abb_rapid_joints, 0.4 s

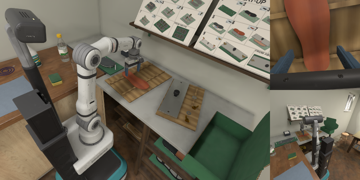R joints -8 3 103 0 74 -74, 482 57 76, 1 0 -100, -99 15 -1, 94. Torso joints 293. Base. Camera -182 -516 711, 57 46 -68, 68 -73 8
MoveAbsJ [-7.8,2.8,102.5,-0.2,74.2,-73.7], vmax, fine, tool0;
g_MoveTo 94.0;
Set_torso [292.7];
Set_base [0.0,0.0,0.0];

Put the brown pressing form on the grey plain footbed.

MoveAbsJ [-8.3,3.4,103.5,-0.4,72.8,-73.1], vmax, fine, tool0;
